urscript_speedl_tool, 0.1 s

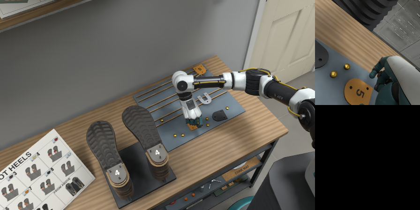R 88 1137 731, 0 100 0, 43 0 -90, 36, tips 15 12 113, 15 81 114, 6 43 73, -10 40 64, -22 39 58. Base. Camera 1956, -6 81 59, 100 7 0

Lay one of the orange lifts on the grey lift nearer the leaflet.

speedl(in_tool([0.004, -0.002, 0.047, 0.00, 0.00, 0.00]), a=5)
rq_move(160)
set_thumb([0.000, 0.000, 0.000])
set_index([0.000, 0.000, 0.000])
set_middle([0.000, 0.000, 0.000])
set_ring([0.000, 0.000, 0.000])
set_little([0.000, 0.000, 0.000])
set_base([0.000, 0.000, 0.00])
